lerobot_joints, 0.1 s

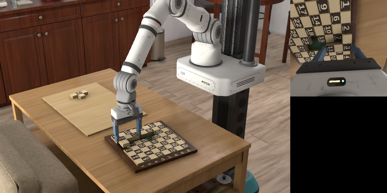R joints -17 55 82 0 44 -64, 662 189 48, 0 0 -100, 99 -15 0, 82. Torso joints 562. Base. Camera 1389 1277 835, -54 -72 -43, -80 60 -2
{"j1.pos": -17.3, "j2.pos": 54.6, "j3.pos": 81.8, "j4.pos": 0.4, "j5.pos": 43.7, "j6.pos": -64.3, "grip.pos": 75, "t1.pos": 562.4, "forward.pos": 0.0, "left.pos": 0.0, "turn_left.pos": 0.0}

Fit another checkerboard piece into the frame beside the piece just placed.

{"j1.pos": -17.3, "j2.pos": 54.9, "j3.pos": 81.8, "j4.pos": 0.4, "j5.pos": 43.4, "j6.pos": -64.3, "grip.pos": 66, "t1.pos": 562.4, "forward.pos": 0.2, "left.pos": 0.0, "turn_left.pos": 0.0}
